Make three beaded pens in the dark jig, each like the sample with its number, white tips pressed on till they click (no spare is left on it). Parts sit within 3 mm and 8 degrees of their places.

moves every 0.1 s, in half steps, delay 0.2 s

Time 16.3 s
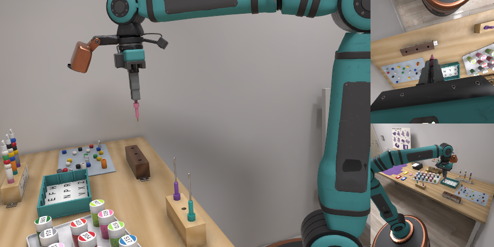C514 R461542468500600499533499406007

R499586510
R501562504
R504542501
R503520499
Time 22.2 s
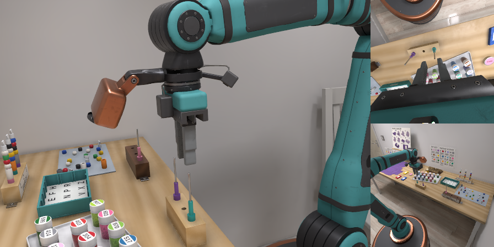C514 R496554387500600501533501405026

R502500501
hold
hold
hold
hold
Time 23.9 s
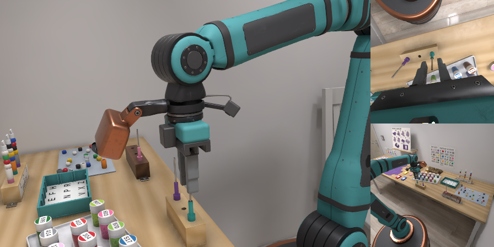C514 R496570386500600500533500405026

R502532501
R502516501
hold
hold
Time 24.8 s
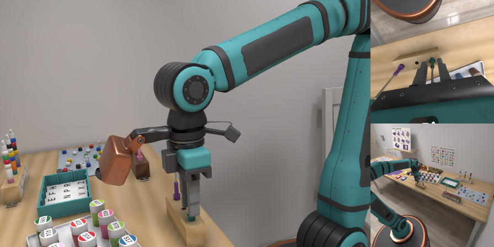C514 R496578386500600500533500405014

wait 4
R502482501
R502464501
R502432501
R501410503
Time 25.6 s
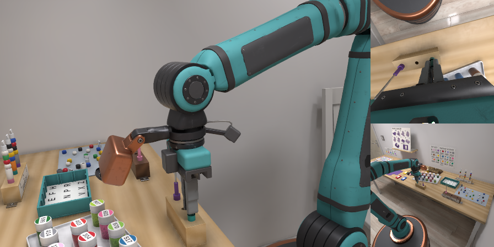C514 R496576386500600500533500405007

R497390508
R495382515
R490382528
R484390545
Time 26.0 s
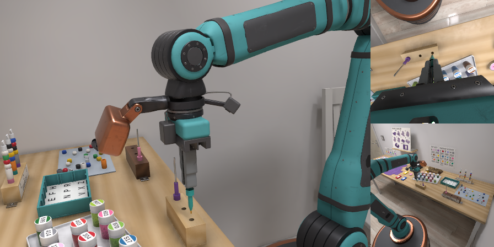C514 R496559387500600500533500405007

R475406567
R466424586
R459450600
R456470610
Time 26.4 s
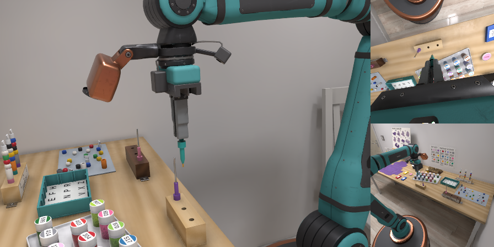C514 R492539396500600499533499405007

R455484613
R454488615
R454490615
R454490615
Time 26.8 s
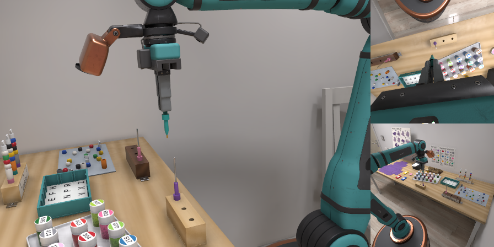C514 R483533417500600499532499405007

R454490615
R453490617
R454490617
R454490615
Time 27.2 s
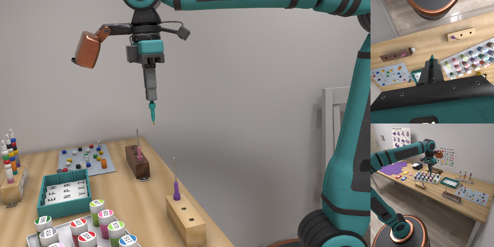C514 R474531438500600499532499405007

R454490615502498501500
R454494615
R455510611
R459532604
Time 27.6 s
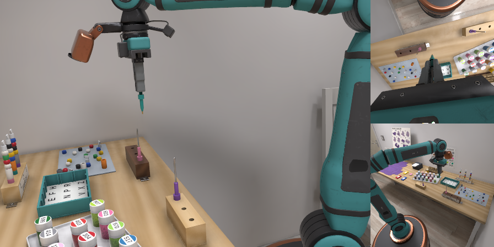C514 R465529460500600499533499406007

R465564589
R473588571
R482606547502500501500
R489610530
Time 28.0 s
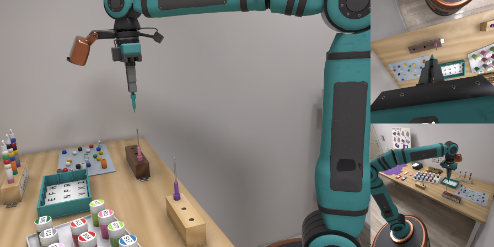C514 R458537478500600499533499406007

R494602517
R499584510
R501560504
R504540501
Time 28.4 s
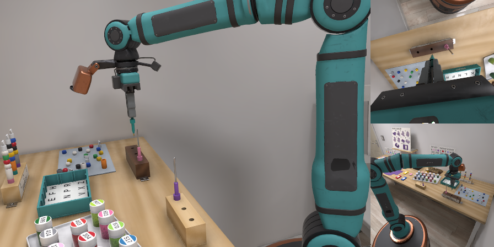C514 R455557484500600500533500406007

R503520499
hold
hold
hold
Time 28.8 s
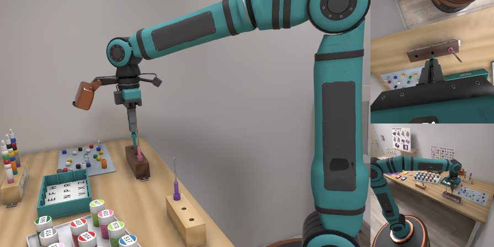C514 R455565484500600500533500406007

hold
hold
hold
R504496499
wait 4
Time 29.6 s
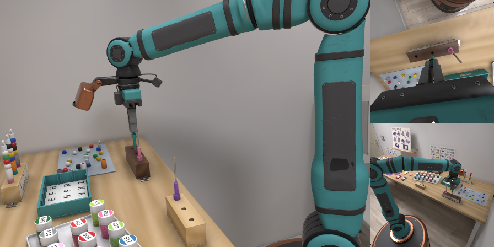C514 R455564484500600500533500406007

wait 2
R503508499
R503520499
R503532499
R502536501
R502536501
R502532501
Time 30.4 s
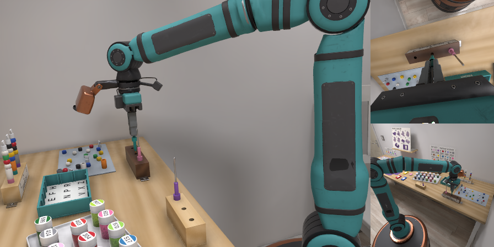C514 R455569484500600500533500406007

R503526499
R503520499
R503514499
R502512501
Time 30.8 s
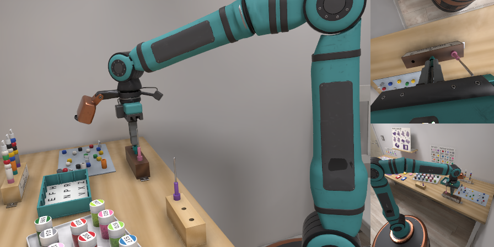C514 R455575484500600500533500406007

hold
R502500501500500500519
R503498499
hold
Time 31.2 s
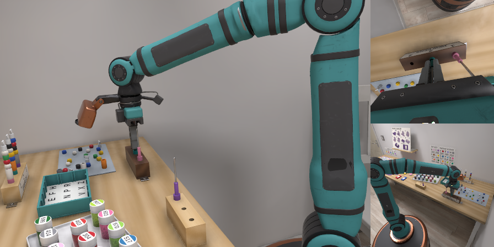C514 R455578484500600500533500406009

hold
hold
hold
R502482501
R502464501
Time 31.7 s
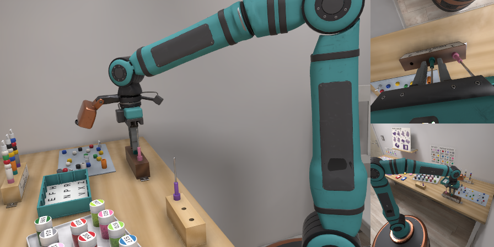C514 R455578484500600500533500406026

R504434499
R504410499
R506388496
R506382489
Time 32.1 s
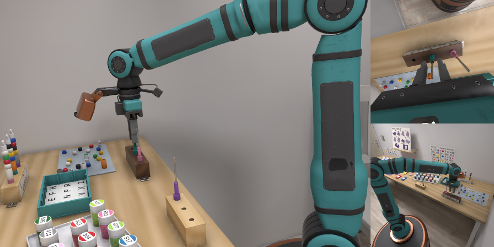C514 R455567484500600500533500406026

R514386473
R523398453
R535424425
R544456405
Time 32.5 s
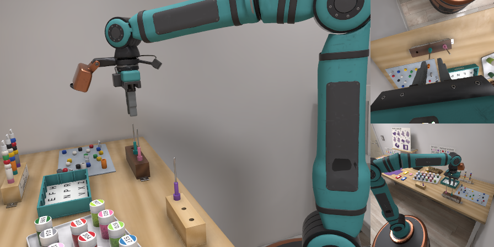C514 R457546480500600500533500406026

R550488393
R551508391
R551520391
R551522391
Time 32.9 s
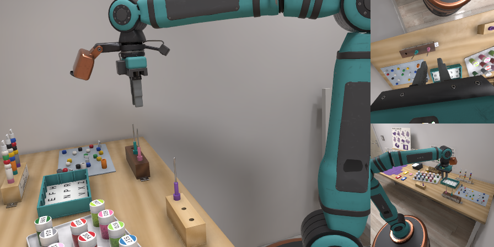C514 R466542461500600501533501406026

R551524391
R549524390
R549524390
R549524390
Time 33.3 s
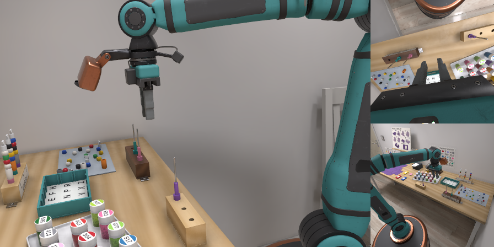C514 R475546440500600501533501406026

R551522391
R548522394
R543522407
R535524423
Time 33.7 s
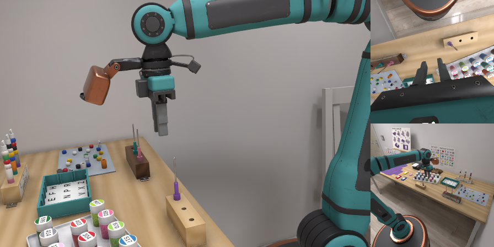C514 R484551419500600501533501406026

R524524449
R515520469
R507514487
hold
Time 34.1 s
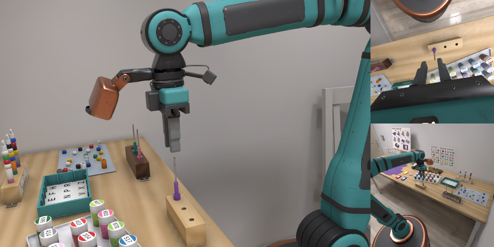C514 R489555408500600501533501406026

hold
hold
hold
hold
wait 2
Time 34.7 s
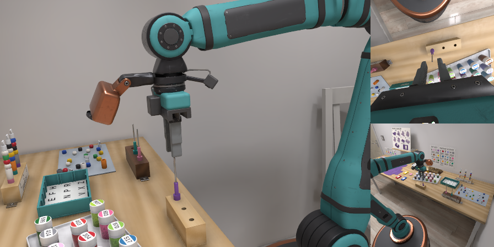C514 R489556408500600500533500406026

hold
R501514503
R499532502
R500558500
R502574501
R502576501
R502566501
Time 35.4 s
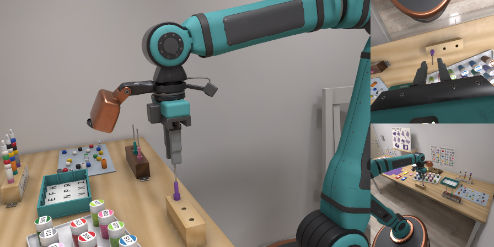C514 R489564408500600500533500406026

R502550501
R502534501
R502516501
hold
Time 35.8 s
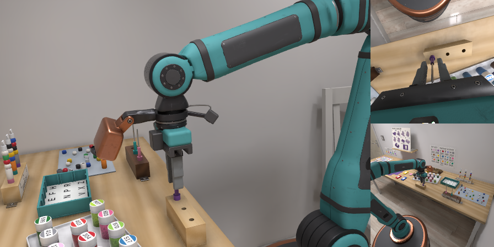C514 R489576408500600500533500406026

hold
R502498501499500502474
hold
hold
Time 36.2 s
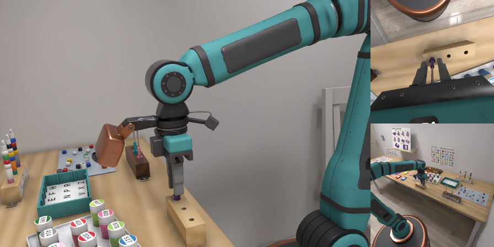C514 R489577408500600500533500406025

hold
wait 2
R501484503
R501466503
R502436501
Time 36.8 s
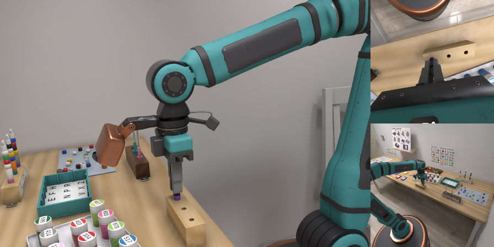C514 R489577408500600500533500406007

R501412503
R495394513
R490388528
R480398550501500498500
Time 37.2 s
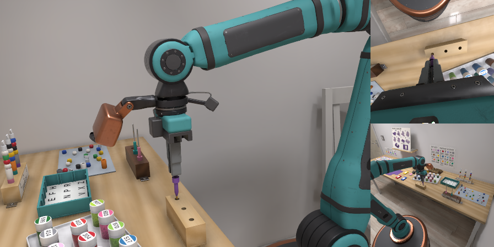C514 R488562408499600500533500406007

R474412569
R465434589
R461450601
R456466608
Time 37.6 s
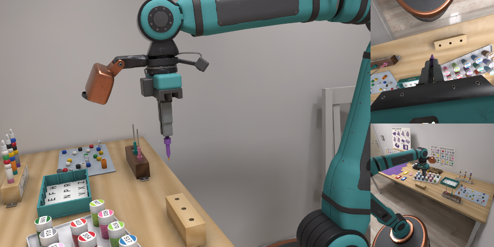C514 R483545420500600499533499406007

R455474611
R455476611
R455476611
R455476611
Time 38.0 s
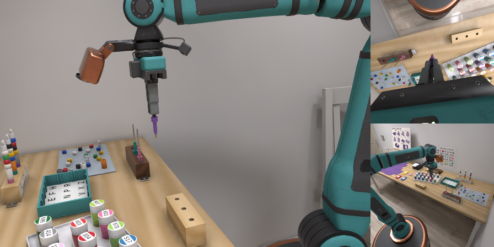C514 R475539440500600499533499406007

R455478611
R455476611
R455476611
R455478611
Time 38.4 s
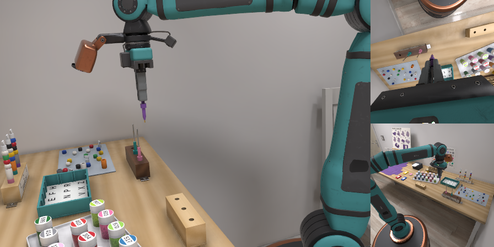C514 R466535461500600499533499406007

R457482610
R458498608
R459518604
R465552587
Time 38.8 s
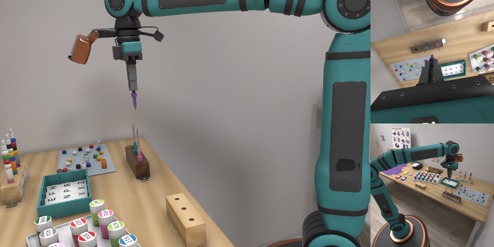C514 R457532482500600499533499406007

R472580569
R482600545
R489606530
R497596516
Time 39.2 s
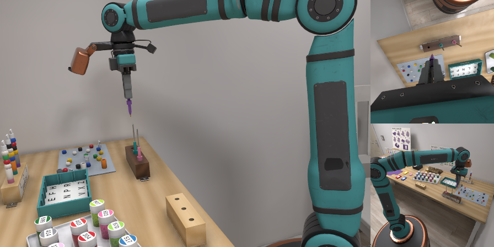C514 R451545496500600500533500406007

R499582508
R501558503
R502540501
R503518499
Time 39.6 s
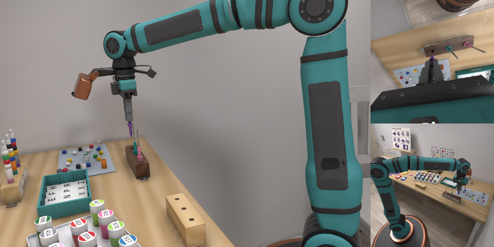C514 R450562499500600500533500406007

hold
hold
hold
hold
hold
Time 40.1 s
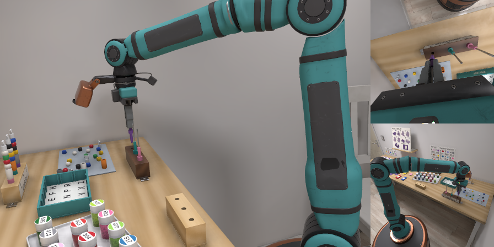C514 R450565499500600500533500406007

hold
R504496499
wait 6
R501508498
R501520498
R501530498
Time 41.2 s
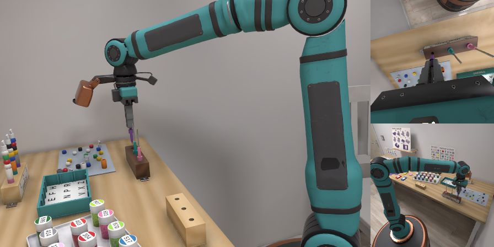C514 R450565499500600500533500406007

R503534499
R503534499
R503532499
R502526501
